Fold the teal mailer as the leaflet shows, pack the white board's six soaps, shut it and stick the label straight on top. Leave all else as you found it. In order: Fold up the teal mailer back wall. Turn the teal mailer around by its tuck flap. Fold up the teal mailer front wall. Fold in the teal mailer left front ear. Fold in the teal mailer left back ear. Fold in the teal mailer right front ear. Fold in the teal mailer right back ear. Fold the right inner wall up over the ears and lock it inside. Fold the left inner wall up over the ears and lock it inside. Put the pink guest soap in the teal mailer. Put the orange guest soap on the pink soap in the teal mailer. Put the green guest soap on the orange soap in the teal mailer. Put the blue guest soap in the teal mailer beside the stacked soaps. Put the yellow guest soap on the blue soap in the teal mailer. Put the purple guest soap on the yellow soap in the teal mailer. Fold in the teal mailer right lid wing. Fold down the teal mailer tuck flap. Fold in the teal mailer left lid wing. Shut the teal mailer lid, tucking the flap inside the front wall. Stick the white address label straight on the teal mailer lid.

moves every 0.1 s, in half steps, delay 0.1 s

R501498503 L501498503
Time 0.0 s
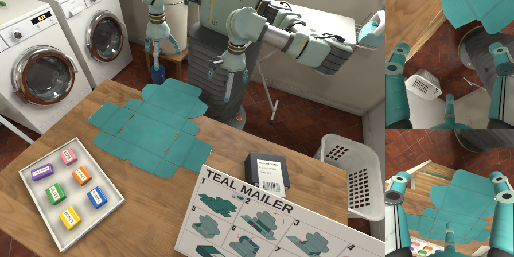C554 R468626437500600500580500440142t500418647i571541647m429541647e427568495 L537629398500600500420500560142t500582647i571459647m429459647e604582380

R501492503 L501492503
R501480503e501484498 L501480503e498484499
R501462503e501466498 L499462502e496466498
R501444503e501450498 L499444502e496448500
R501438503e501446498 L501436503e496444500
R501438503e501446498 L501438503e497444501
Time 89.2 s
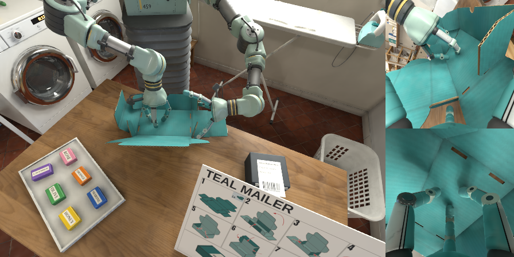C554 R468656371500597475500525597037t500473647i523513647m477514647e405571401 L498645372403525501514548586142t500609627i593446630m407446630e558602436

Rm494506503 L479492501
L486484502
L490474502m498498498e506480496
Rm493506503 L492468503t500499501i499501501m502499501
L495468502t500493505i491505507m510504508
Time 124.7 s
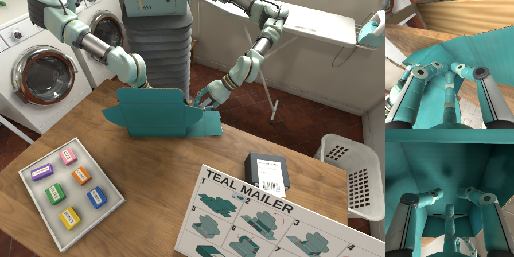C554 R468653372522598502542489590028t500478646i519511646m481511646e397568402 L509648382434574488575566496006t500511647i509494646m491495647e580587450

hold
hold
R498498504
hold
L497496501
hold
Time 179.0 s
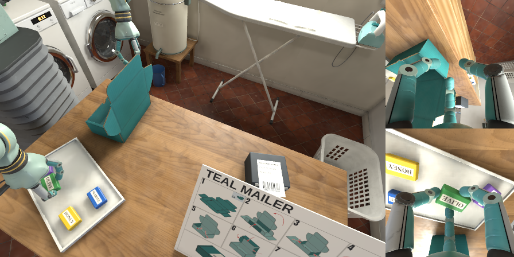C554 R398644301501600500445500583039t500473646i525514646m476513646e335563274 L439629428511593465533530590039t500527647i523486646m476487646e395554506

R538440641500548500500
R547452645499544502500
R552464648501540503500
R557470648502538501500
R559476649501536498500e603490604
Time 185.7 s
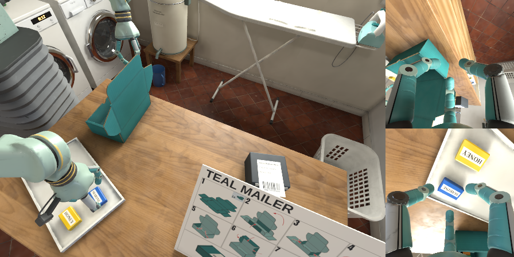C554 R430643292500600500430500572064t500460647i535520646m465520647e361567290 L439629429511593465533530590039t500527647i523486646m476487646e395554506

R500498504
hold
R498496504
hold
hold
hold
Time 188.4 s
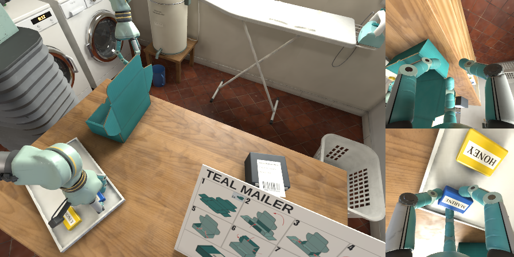C554 R430654292500600500433500574033t500480645i525511645m476512646e362572290 L439629429511593465533530590039t500527647i523486646m476487646e395554506

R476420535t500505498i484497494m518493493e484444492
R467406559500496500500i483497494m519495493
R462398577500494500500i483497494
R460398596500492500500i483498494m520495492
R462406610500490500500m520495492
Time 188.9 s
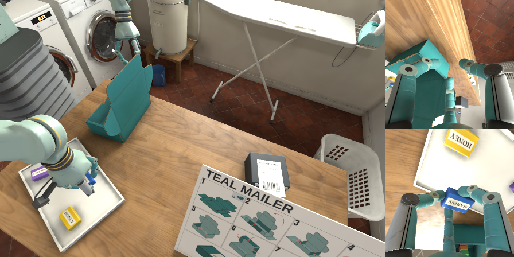C554 R425635303500600500431500572031t500482644i524511645m476511646e357558288 L439629429511593465533530590039t500527647i523486646m476487646e395554506

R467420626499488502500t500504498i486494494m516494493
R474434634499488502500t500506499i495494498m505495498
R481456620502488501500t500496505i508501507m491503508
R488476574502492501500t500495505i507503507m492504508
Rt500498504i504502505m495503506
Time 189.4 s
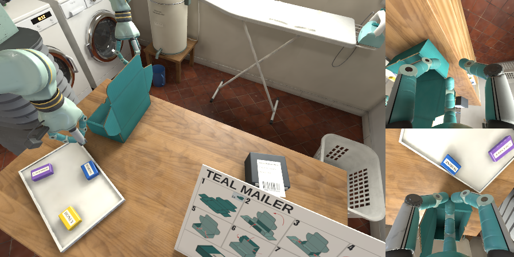C554 R420621328500600499426501567007t500488643i511506641m491505641e359550293 L439629429511593465533530590039t500527647i523486646m476487646e395554506

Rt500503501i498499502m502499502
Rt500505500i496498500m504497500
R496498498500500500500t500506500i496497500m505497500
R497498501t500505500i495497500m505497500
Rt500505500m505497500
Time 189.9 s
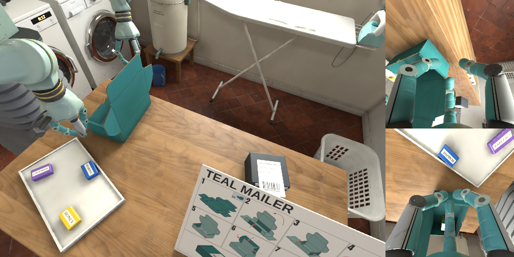C554 R419620331500600500424500565008t500490647i512507647m490506647e360549294 L439629429511593465533530590039t500527647i523486646m476487646e395554506

R497498501t500499500i499500500m498501500
R496506485500504500500t500487500i508505500m490506500
R494520466500510500500t500478500i516509500m482510500
R493534450500514500500t500475500i522513500m478513500
R495542446500514500500t500479500i519511500m481511500
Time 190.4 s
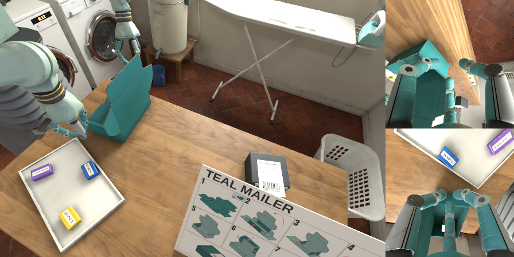C554 R419622328500600500427500568030t500476647i519511647m481511647e359551292 L439629429511593465533530589039t500527647i523486646m476487646e395554506

R496546449500512500500m488507499
R496550454500510500500
R495554460501510498500
R495558464501512498500
R493558472500512500500
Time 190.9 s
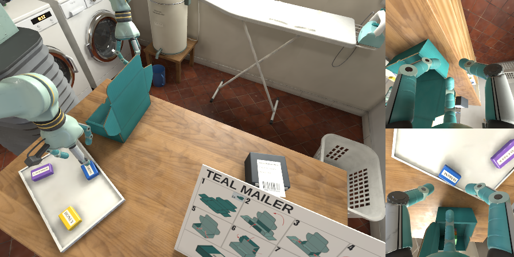C554 R418634318500600500433500574064t500460647i535520647m465520646e356559287 L439629429511593465533530590039t500527647i523486646m476487646e395554506

R494554479500512500500
R494538490
hold
hold
hold
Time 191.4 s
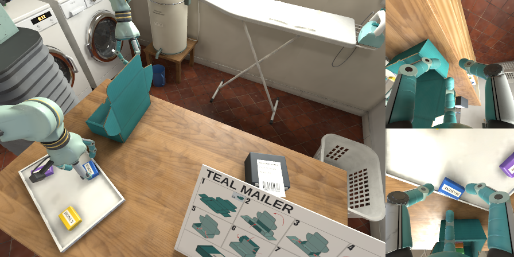C554 R418643314500600500438500578065t500460647i535520647m465520646e356563286 L439629429511593465533530590039t500527647i523486646m476487646e395554506

hold
hold
R498496499
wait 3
R496524503
R495548502500498500500
R495562502
R497552501t500505500i496498500m503498501
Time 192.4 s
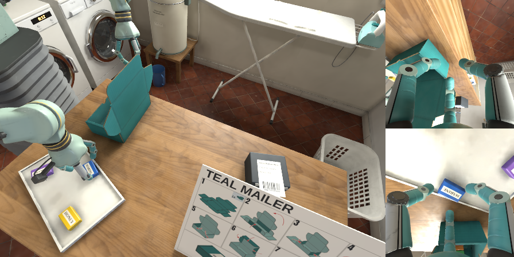C554 R417648314500600500437500578065t500460647i535520647m465520646e356567286 L439629429511593465533530590039t500527647i523486646m476487646e395554506

R499532502t500506500i495497500m504498501
Rt500506500m504498500
Rt500506500i495497500m505497500
Rt500506500i495497500m505497500
Rt500506500i495497500m505497500
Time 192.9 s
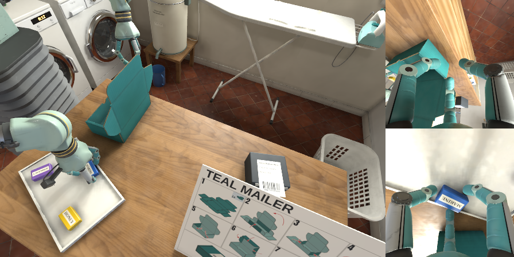C554 R418654314500600501437500578053t500467647i530517647m469518647e357570286 L439629429511593465533530590039t500527647i523486646m476487646e395554506

Rt500506500i495497500m505497500
Rt500506500i495497500m505497500
Rt500501500i495497500m505497500
Rt500506498i493496497m508495497
Rt500511495i486492493m515491493
Rt500517493i480489490m521489490
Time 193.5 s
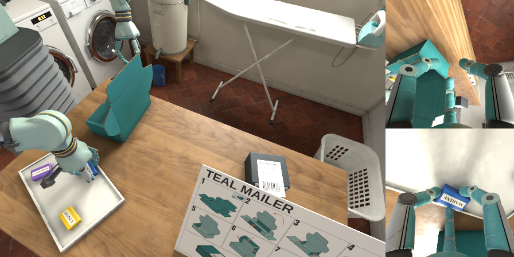C554 R417654314500600501437499578040t500474647i524513647m474514647e357570286 L439629429511593465533530590039t500527647i523486646m476487646e395554506

R497496501
R497480501t500515494i481490491
R496460505
R490432515498496499500
R483412534500492500500
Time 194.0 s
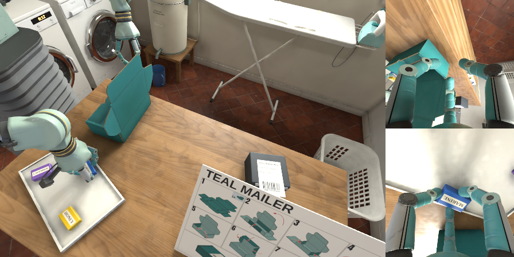C554 R417650314500600500437500578037t500476646i524513646m475514646e356567286 L439629429511593465533530590039t500527647i523486646m476487646e395554506

R480400564500488500500
R483400590500484500500t500511495i480492491m520490491
R491412614500482500500e538442550
R500428627500480500500
R511450637499476502500
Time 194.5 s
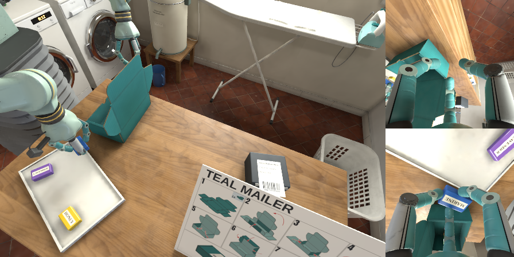C554 R415630331501600500429500570035t500478645i523512646m475513646e360554292 L439629429511593465533530590039t500527647i523486646m476487646e395554506

R517468642500474500500i479493491m521491491
R526490642500470500500
R533508637502466501500
R544532615502456501500
R548550588500452500500
